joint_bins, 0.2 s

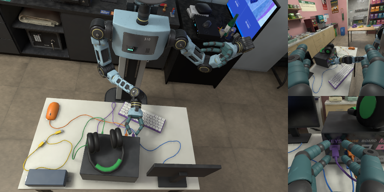R joints 8 -6 -41 98 -55 -55 144, 564 1 112, 96 -5 -28, -5 -100 0, 21, tips 18 -19 131, 19 19 131, -19 19 131, -19 -19 131. L joints 6 52 62 115 -41 95 -120, 295 344 483, 40 -91 -7, -91 -39 -14, 112, tips 19 66 131, 19 -66 131, -19 -66 131, -19 66 131. Torso joints 685. Base. Camera 982 -114 1084, -56 15 -82, 2 99 17

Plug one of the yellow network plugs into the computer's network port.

128 128 128 128 128 128 128 53 128 126 128 128 130 128 128 121 126 128 135 126 128 128 128 128 128 128 128 255 128 128 128 128 128 128 128 128 128 128 128 128 128 128 128 128
